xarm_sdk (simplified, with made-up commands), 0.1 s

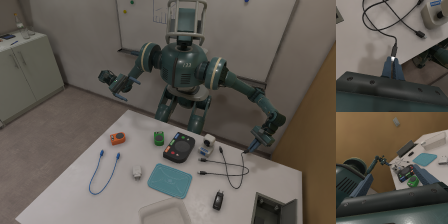R 333 -166 276, 14 99 -8, 89 -16 -42, 110. L 241 511 63, 34 -29 -90, -65 -76 0, 6. Base. Camera 1086 403 907, -70 -32 -64, -44 90 3
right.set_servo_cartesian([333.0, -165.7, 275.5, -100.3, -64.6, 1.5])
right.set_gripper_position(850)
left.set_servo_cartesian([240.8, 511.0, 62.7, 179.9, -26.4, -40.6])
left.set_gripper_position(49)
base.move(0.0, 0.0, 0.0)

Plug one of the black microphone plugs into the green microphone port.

right.set_servo_cartesian([333.0, -165.8, 275.5, -100.3, -64.6, 1.5])
left.set_servo_cartesian([250.2, 505.5, 116.7, 179.6, -28.5, -40.5])
left.set_gripper_position(0)
